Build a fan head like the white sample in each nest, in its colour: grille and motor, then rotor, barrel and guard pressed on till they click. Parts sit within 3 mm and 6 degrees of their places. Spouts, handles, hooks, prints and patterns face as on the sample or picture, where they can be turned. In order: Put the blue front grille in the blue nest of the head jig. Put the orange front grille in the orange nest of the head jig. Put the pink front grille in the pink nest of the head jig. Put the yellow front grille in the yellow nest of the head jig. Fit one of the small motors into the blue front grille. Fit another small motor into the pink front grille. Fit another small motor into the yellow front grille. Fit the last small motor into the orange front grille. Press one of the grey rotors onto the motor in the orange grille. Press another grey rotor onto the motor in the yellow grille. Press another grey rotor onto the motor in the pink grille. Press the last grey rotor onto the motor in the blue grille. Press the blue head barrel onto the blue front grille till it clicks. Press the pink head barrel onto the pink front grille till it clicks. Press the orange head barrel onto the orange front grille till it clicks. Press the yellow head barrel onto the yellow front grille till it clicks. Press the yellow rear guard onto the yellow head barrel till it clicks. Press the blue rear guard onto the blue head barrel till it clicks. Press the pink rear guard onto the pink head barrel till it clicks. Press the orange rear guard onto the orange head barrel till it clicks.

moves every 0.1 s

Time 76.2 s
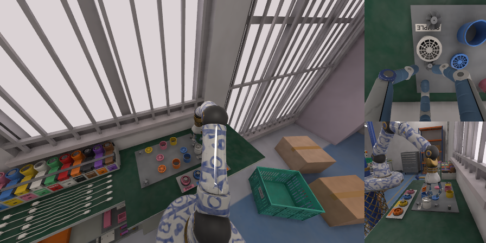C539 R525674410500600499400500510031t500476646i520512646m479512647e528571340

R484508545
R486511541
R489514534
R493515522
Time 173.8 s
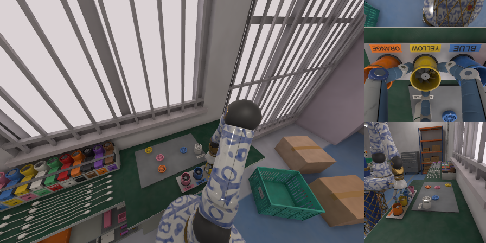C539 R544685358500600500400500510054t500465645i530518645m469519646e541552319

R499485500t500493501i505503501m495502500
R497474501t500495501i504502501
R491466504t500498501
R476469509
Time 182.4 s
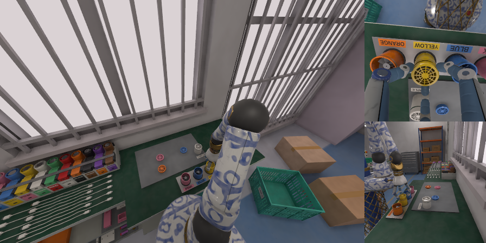C539 R544679358500600500400500501049t500467646i528516646m471516646e541549314

R500503500
R500503500
hold
hold
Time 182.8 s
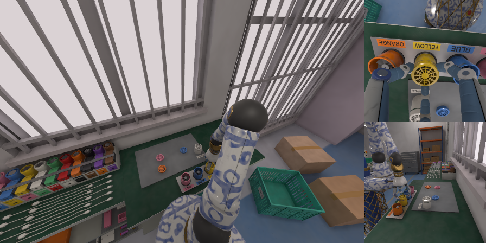C539 R544680358500600500400500501049t500467646i528516646m471516646e542549314

hold
Rt500510497i488493496m512492496
Rt500504499i496497499m504497499
R500500500t500499500i501500500m499500500
Rt500499500i501501500m499501500
Rt500498500i501501500m499501500
Rt500498500i502501500m498501500
Rt500497500i502501500m498501500
Rt500498500
hold
R500499500i501501500
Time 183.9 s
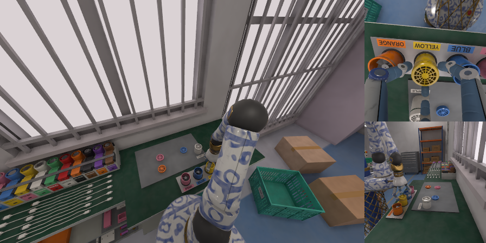C539 R544681358500600500400500501058t500462647i532518647m468519647e542549314

R500498500
R500495499
R500492499
R500490500
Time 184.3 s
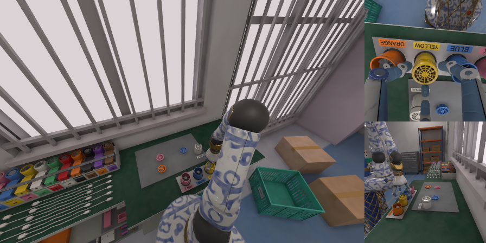C539 R544679358500600500400500501059t500462647i533519647m468519647e541548313

R500491500
R500494500
hold
hold
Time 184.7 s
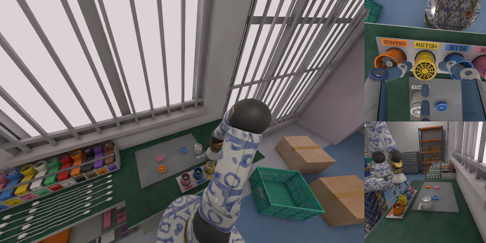C539 R544676358500600500400500501059t500462647i533519647m468519647e541547311

hold
Rt500505500i496497500m504497500
R500499500
Rt500505500m504497500
Rt500505500i496498500m505498500
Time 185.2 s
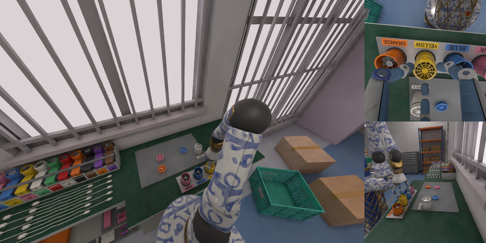C539 R544676358500600500400500501049t500468647i529516646m471516647e541547311

Rt500502499i497499499m503499499
Rt500508498i490495497m510495497
Rt500501500i499499500m501499500
Rt500506499i493496498m508496498
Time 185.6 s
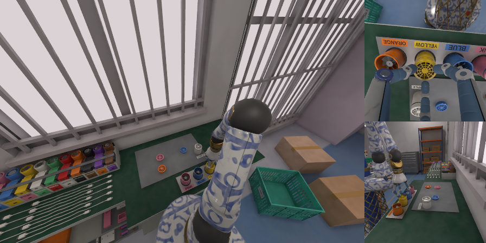C539 R544676358500600500400500501037t500473646i523513645m477513645e541547311

Rt500498501i503501501m497502501
R500501500t500498501i502501501m497502501
R500502500
R500502500
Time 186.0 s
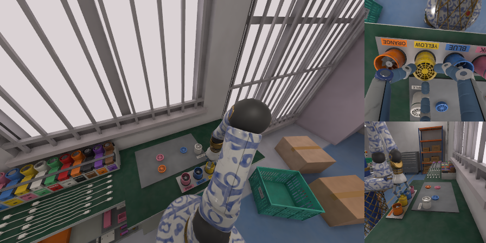C539 R544676358500600500400500501041t500471647i525514646m475515646e541547311

R500504500
R500507500
R500509500
R500512500
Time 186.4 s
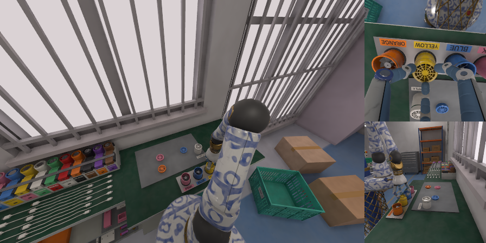C539 R544678358500600501400500501042t500471646i525514646m475515646e541548313

R500514499
Rt500501500i499500501m500499501
Rt500506499i494496499m506496499
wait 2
R500513500
R500514500
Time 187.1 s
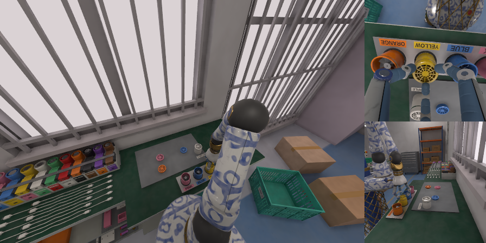C539 R544679358500600501400500501043t500471646i525515645m474516645e541549314

hold
hold
R500506500t500503500i497498500m503497500
R500498500t500499500i499500500m501500500
R498493501i501501500m499500500
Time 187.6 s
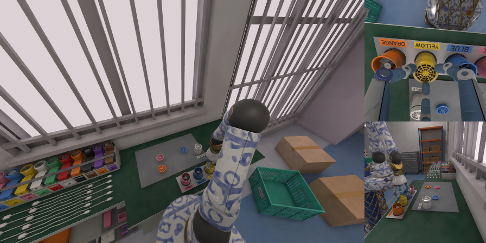C539 R544678358500600500400500501042t500471646i525515645m475516645e541548313

R496488503t500498500i502501500m498501500
R488484511500501500500t500494500i505503500m495503500
R479485520500502500500t500490501i508504501m492504501
R470491528i508504501m493503501
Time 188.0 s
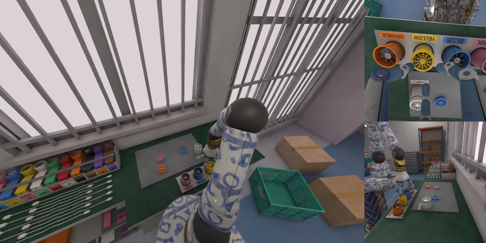C539 R539672362500600500400500503052t500465646i529518646m471518645e538547312

R465497532500502500500m495502501
R463502534500502500500t500498500
R463505534500502500500m498500500
R464507534t500499500m499500500
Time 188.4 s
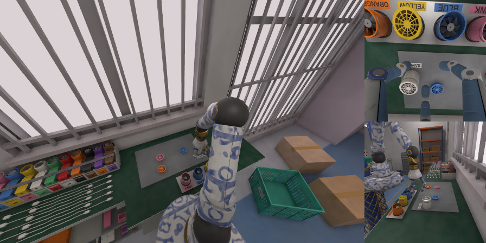C539 R524673376500600499400501505063t500460647i534520646m466520646e532552321

R464509533501502501500
R464511533
R465513532501502500500
R469516529
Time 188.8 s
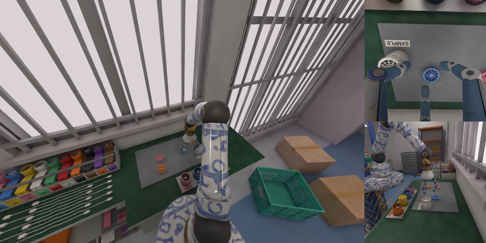C539 R508677391500600500400500508064t500460647i534520646m465520646e524561332

R474518524501502500500
R484516515
R492513508
R498508503
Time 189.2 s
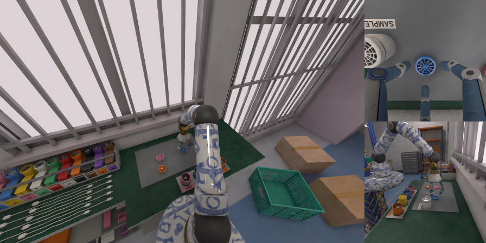C539 R501683397500600500400500510064t500460647i534520646m465520646e520569339

hold
hold
hold
hold
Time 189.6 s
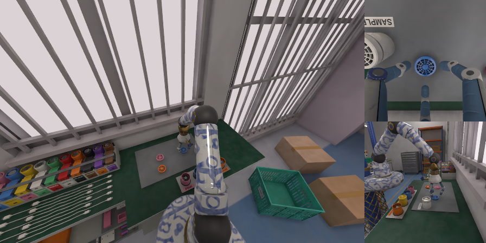C539 R500685398500600500400500510064t500460647i534520646m465520646e519569339

R500507500
R500514499
R500516499
R500514499
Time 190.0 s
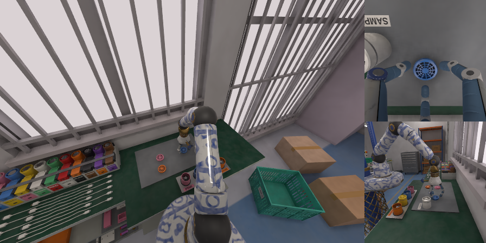C539 R500689398500600500400500510064t500460647i534520646m465520646e519572341

R500510500
R500508500
R500504500
hold
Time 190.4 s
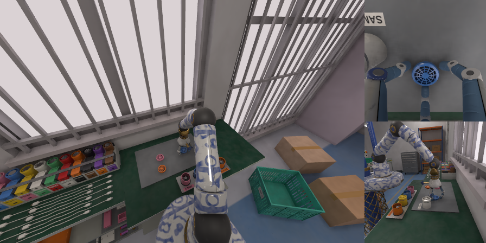C539 R500693398500600500400500510064t500460647i534520646m465520646e519574342

hold
Rt500503500i498499500m502499500
Rt500505500i496497500m504498500
Rt500505500
Rt500505500i496498500m504498500
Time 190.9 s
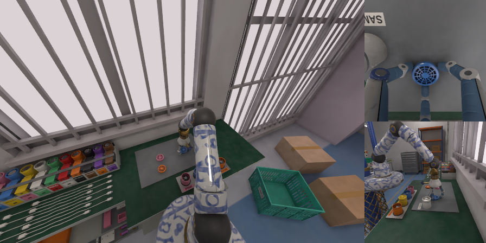C539 R500693398500600500400500510056t500464647i531518646m469518646e519574342

Rt500505500i496498500m504498500
Rt500505500i496498500m504498500
Rt500502499i498499499m502498499
Rt500507497i491495497m509495497
Rt500512496i485491495m515491495
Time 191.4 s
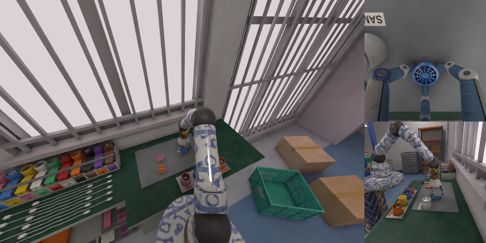C539 R500693398500600500400500510051t500468646i529517646m470517646e519574342

Rt500514496i483490494m517490494
R500499500t500513496
R501494497
R504489493500501500500
R509484482
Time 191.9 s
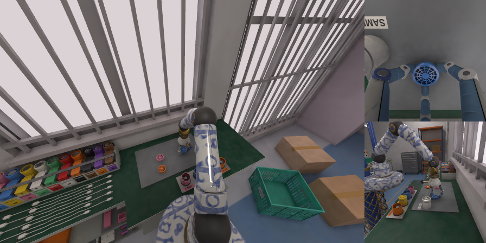C539 R501690396500600501401500510049t500468646i529517646m471517646e519571341

R513481472499502500500
R518480462499503500500
R521482456500503500500
R522483453500503500500
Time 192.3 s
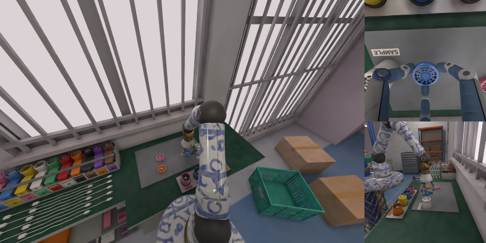C539 R508683381500600501401500514049t500468646i529517646m471517646e523558330

R522484453499502500500
R523484453499502500500
R523485453499503500500
R521487456
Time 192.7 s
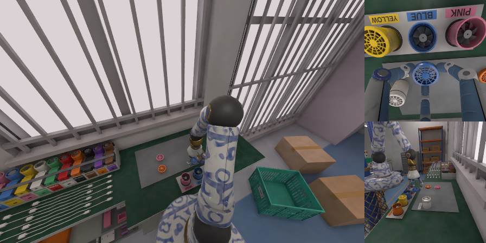C539 R518676361500600501402499518049t500468646i529517646m471517646e527547315

R518489462499502500500
R513495473499502500500
R508500483
R504502492
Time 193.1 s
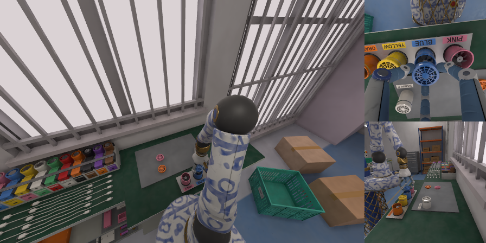C539 R524674349500600501402499520049t500468646i529517646m471517646e529542306

R502501498499501499500t500512496m517492494
hold
R500500500499500500500
hold
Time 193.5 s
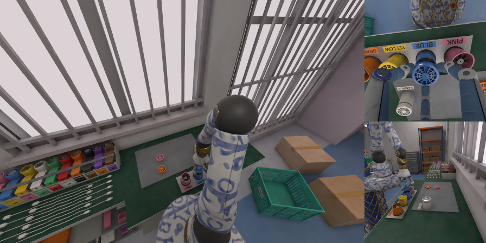C539 R524674348500600500402500521049t500468646i529517646m471517646e529542306

hold
R499505500
R499510500500499500500
R500511500
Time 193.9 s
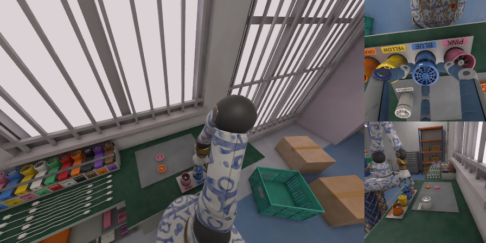C539 R524676348500600500402500520049t500468646i529517646m471517646e529543308

R500509500
R500507499
R500505500
R500504500
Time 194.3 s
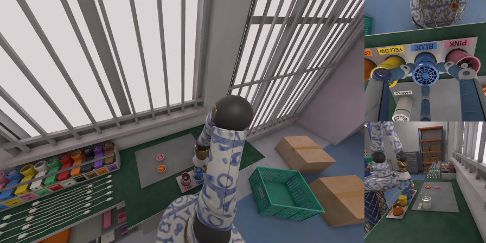C539 R524679348500600500402500520049t500468646i529517646m471517646e529545311

R500503500
hold
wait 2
Rt500506499i491496498m509495498
Rt500501500i499500500m501500500
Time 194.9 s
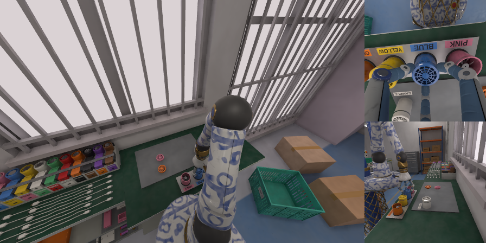C539 R524680348500600500402500520050t500468646i529517646m471517646e529545312

Rt500499500i501500500m499500500
Rt500499500i501501500m499501500
Rt500498500i501501500m498501500
Rt500498500i502501500m498501500
Rt500498500
Rt500498500
Rt500498500
Rt500498500
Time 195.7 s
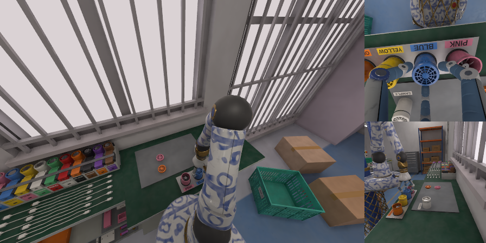C539 R524680348500600500402500520058t500463647i532519647m468519647e529545312

hold
R500499500
R500497500
R500494500
R500492500
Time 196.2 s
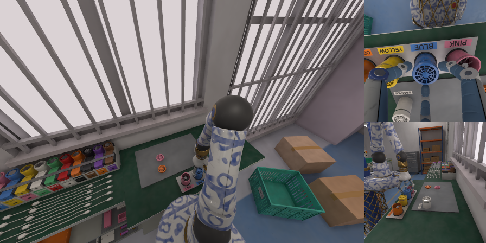C539 R524679348500600500402500520059t500462647i532519647m468519647e529544311

R500490500
R500492500
R500496500
hold
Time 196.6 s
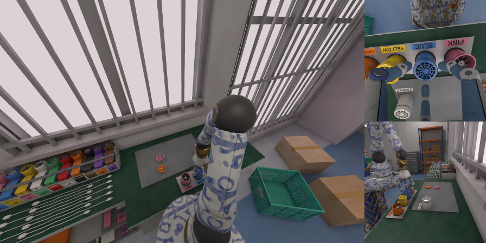C539 R524676348500600500402500520059t500462647i532519647m468519647e529543308

hold
Rt500505500i496497500m504497500
R500499500
Rt500505500i496498500m504497500
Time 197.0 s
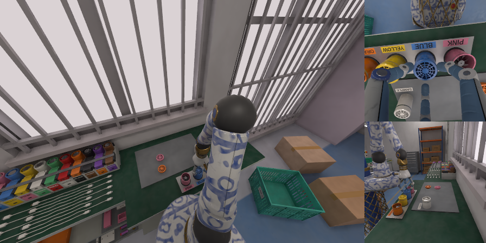C539 R524676348500600500402500520051t500466647i529517647m471517647e529543308

Rt500505500i496498500m504498500
Rt500502499i497499499m503499499
Rt500508498i490495497m509495497
Rt500501500i499499500m501499500
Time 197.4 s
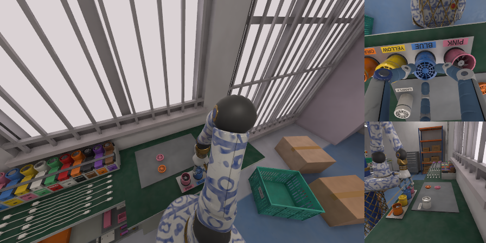C539 R524676348500600500402500520038t500472645i523514645m476514645e529543308

Rt500506499i493496498m507496498
Rt500498501i503501502m498501502
hold
hold
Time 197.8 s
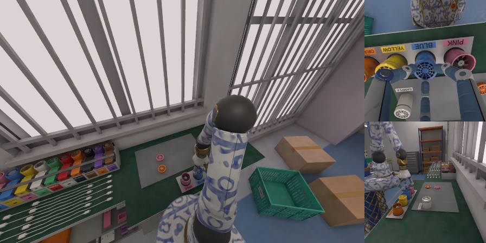C539 R524676348500600500402500520039t500472646i524514646m476514646e529543308

R500501500
R500502500
R500502500
R500504500
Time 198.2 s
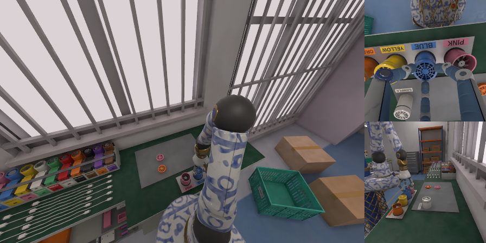C539 R524676348500600500402500520041t500471646i525514647m475514647e529543308

R500507500
R500509500
R500511500m499500500
R501512500
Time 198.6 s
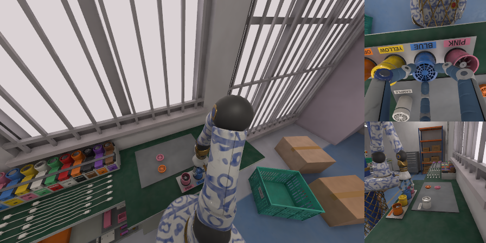C539 R524679349500600500402500519042t500471646i526514646m475514646e529544311

R501511499i500501501
Rt500504499i495498499m505498499
Rt500505499i494497499m507496499
hold
R500511500
R500513500
R500514500
hold
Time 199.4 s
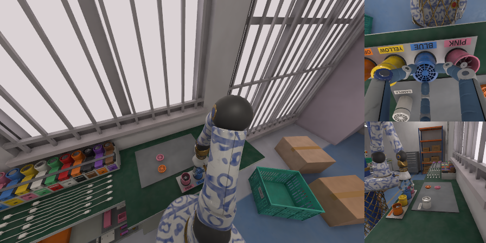C539 R524679349500600500402500520041t500472645i526514645m475515645e529545312

hold
R500506499t500502500i495498500m505497499
R500498500t500496501i500501501m499501501
R498492501t500490501i507504501m492504501
R494488502t500488501i509506501m490506501
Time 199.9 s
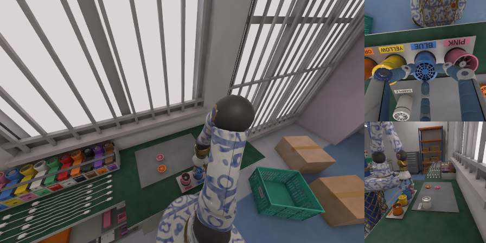C539 R523677348500600500402500520045t500469646i527515645m474515646e529544309

R484487507500499500500
R472488514500498500500
R462493519500498500500
R456499522500498500500
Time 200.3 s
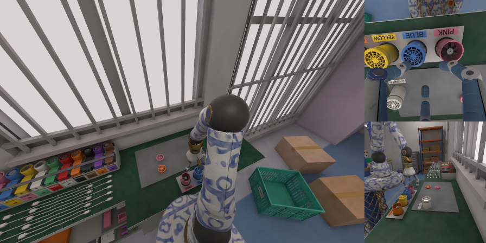C539 R513672353500600500402500518063t500460647i534520646m465520646e524543309

R454504523
R454507522500498501500
R454508522501498501500
R455509522501498500500
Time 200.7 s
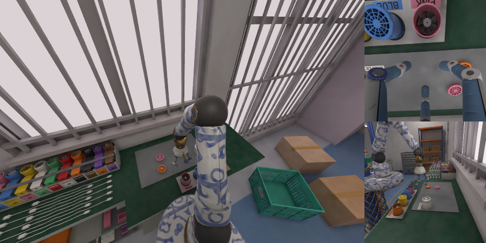C539 R493675363500600499401500515064t500460647i534520646m465520646e515549318

R455510522
R455510522500498501500
R455510523
R456510522501498501500
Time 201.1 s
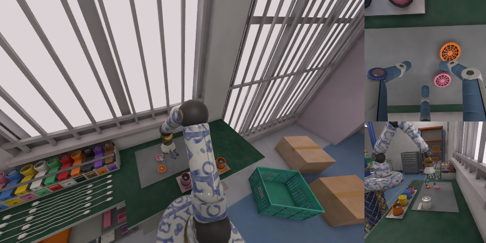C539 R473679373500600499401500512064t500460647i534520646m465520646e505558328

R459510520
R465510517501498500500
R475510512
R486509507
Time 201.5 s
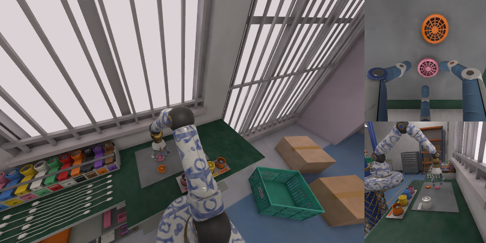C539 R458683380501600499401501510064t500460647i534520646m465520646e497567333

R494505503
hold
hold
hold
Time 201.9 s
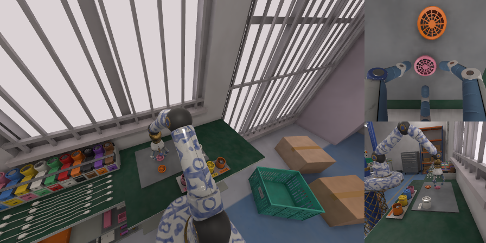C539 R456685381500600500400500510064t500460647i534520646m465520646e495568334

R501507499
R501514499
R500516500
R500514500
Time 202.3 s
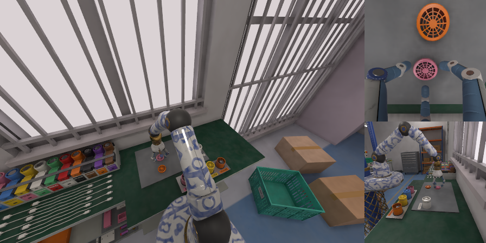C539 R457689380500600500400500510064t500460647i534520646m465520646e494571336

R501511500
R501507500
R500504500
hold
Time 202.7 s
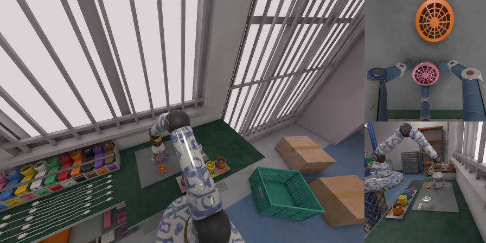C539 R457693381500600500400500510064t500460647i534520646m465520646e494573337

R500500500
hold
Rt500503500i498499500m502499500
Rt500505500i496498500m504498500
Rt500505500
Rt500505500i496498500m504497500
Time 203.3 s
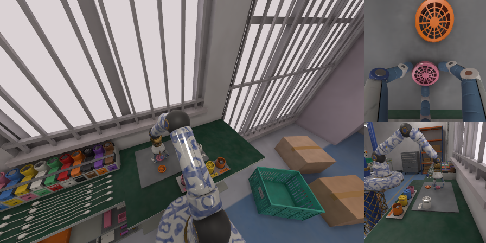C539 R457693381500600500400500510058t500463647i532519646m467519646e494573337

Rt500505500i496497500m504497500
Rt500505500m504497500
Rt500502499m502499499
Rt500507497i492495497m509495497
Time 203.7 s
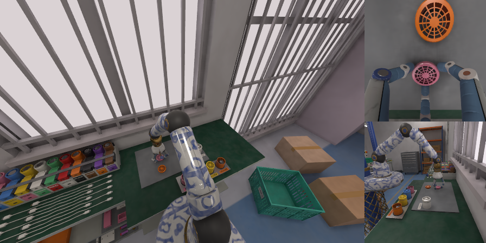C539 R457693381500600500400500510052t500467647i530518647m470517647e494573337

Rt500512496i485491495m515491495
Rt500513496i483490494m517490494
R501499499
R502494498500499500500t500513496m515491494
R505489495
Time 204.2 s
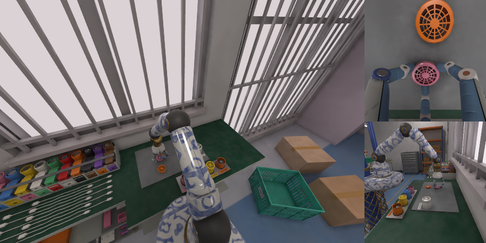C539 R457692380500600500400500509049t500468646i529517646m471517646e494572336

R514485488500498500500
R522483481500496500500
R529482474500495500500
R534484469499496500500
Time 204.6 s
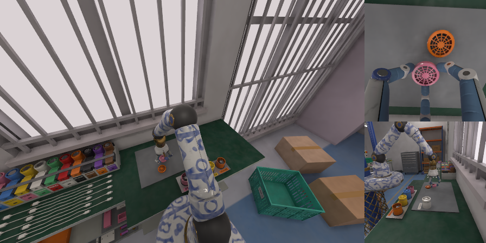C539 R466685373500600501400500505049t500468646i529517646m471517646e500562330

R537485467499496500500
R538486467499495500500
R537487467499495500500
R536488467499496500500
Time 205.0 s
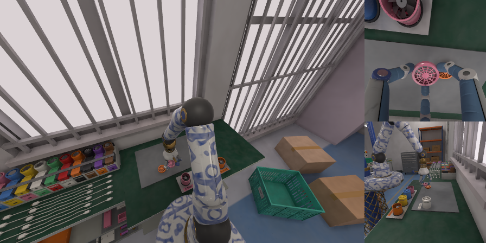C539 R482679358499600501400499498049t500468646i529517646m471517646e510551320

R537487467499496499500
R537487467499496499500
R534489469499495500500
R530492474500495500500
